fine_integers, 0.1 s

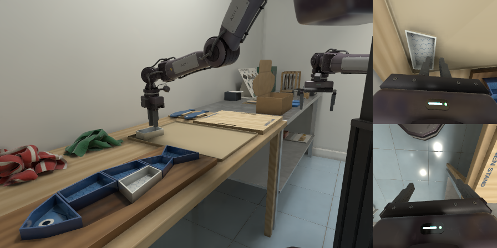R 393 -246 109, 0 0 -100, 68 73 0, 110. L 512 488 69, 0 0 -100, -88 -47 0, 22. Base. Camera -477 589 314, 94 -24 -25, -25 -97 -3
39276,-24565,10859,-11560,-29188,-6,11000,51229,48801,6910,26947,-16136,-80,2242,0,0,0

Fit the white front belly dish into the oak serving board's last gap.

39257,-24544,10878,-11561,-29189,-28,11000,51613,48604,6834,26957,-16170,-11,2242,-1,3,-2
